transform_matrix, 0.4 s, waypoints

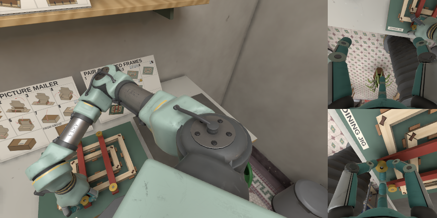R 382 -108 73, 0 0 -100, 2 -100 0, 23, tips 0 -21 146, 16 9 146, -16 10 146. L 444 86 345, 0 0 -100, 0 -100 0, 142, tips 0 82 147, 71 -41 147, -71 -41 147. Base. Head -65 44. Camera 61 -75 684, 30 -65 -70, -91 -42 0
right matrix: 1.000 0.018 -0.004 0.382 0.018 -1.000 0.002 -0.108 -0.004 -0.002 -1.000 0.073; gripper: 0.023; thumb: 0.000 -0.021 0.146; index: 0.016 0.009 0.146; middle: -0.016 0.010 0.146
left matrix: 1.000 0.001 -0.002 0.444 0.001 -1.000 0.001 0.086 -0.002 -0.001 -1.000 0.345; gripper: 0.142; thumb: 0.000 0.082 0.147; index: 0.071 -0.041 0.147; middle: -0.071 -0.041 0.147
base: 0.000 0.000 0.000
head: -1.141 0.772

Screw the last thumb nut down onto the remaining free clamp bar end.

right matrix: 0.499 -0.867 -0.002 0.381 -0.867 -0.499 0.001 -0.108 -0.002 0.001 -1.000 0.073; gripper: 0.008; thumb: 0.000 -0.012 0.142; index: 0.003 0.002 0.140; middle: -0.005 0.002 0.140
